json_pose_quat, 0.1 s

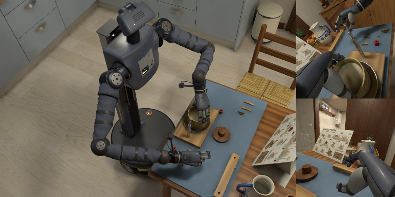R 585 -193 892, 24 67 -70, 88 16 45, 54, tips 15 12 124, 23 81 125, 6 81 125, -10 40 66, -21 39 59. L 444 8 899, -6 -9 -99, -76 65 -2, 96, tips 15 16 122, 21 -108 123, 4 -108 124, -13 -103 122, -27 -100 105. Base. Camera 842 -858 2295, -40 46 -79, 81 57 -8
{"right": {"position": [0.585, -0.193, 0.892], "rotation": [0.103, -0.531, -0.754, -0.373], "gripper": 0.054, "thumb": [0.015, 0.012, 0.124], "index": [0.023, 0.081, 0.125], "middle": [0.006, 0.081, 0.125], "ring": [-0.010, 0.040, 0.066], "little": [-0.021, 0.039, 0.059]}, "left": {"position": [0.444, 0.008, 0.899], "rotation": [0.044, 0.419, -0.906, 0.029], "gripper": 0.096, "thumb": [0.015, 0.016, 0.122], "index": [0.021, -0.108, 0.123], "middle": [0.004, -0.108, 0.124], "ring": [-0.013, -0.103, 0.122], "little": [-0.027, -0.100, 0.105]}, "base": [0.000, 0.000, 0.000]}

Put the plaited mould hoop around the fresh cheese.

{"right": {"ring": [-0.010, 0.041, 0.067]}, "left": {"position": [0.444, 0.008, 0.889], "rotation": [0.043, 0.419, -0.906, 0.029], "gripper": 0.094, "thumb": [0.015, -0.014, 0.127], "index": [0.020, -0.093, 0.127], "middle": [0.005, -0.101, 0.125], "ring": [-0.012, -0.099, 0.123], "little": [-0.028, -0.102, 0.103]}}
